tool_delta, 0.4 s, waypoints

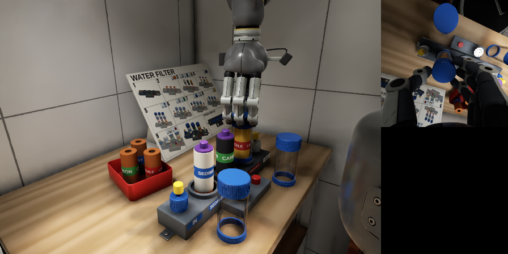R 132 183 594, 0 100 0, -38 0 -93, 56, tips 0 -42 176, 30 27 178, 0 37 178, -30 27 178. Camera 1081, -1 34 94, 100 3 0

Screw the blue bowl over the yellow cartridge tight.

R500499499500500513499t500500500i500492500m500500500r500492500
